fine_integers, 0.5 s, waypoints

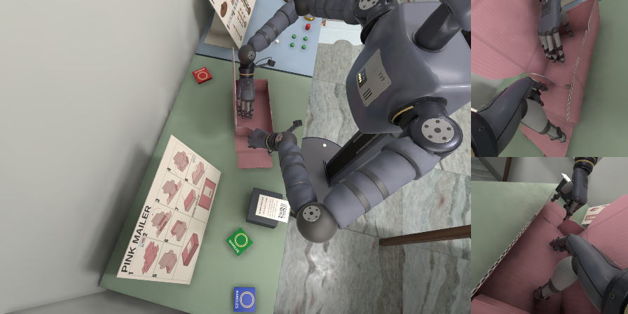R 444 -178 15, 2 3 -100, 2 100 3, 96, tips 15 -11 122, 22 106 124, 5 100 125, -13 107 122, -28 104 103. L 415 28 29, 0 0 -100, -70 71 0, 71, tips 15 12 123, 15 -103 125, 6 -43 74, -10 -40 66, -21 -39 59. Base. Camera 546 470 973, -3 -38 -92, -100 6 1
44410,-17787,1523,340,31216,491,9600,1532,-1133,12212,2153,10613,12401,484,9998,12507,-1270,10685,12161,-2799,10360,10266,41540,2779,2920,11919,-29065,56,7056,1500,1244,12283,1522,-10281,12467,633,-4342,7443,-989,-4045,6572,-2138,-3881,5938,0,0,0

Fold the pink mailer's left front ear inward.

44101,-18338,56,169,31436,-60,8439,1364,-697,12297,2144,10626,12445,577,9263,12858,-1264,10706,12155,-2842,10481,10173,33621,9732,3316,11804,-29060,-39,7123,1495,1246,12282,1529,-10507,12428,661,-4374,7392,-997,-3966,6488,-2112,-3881,5950,-4,0,-7
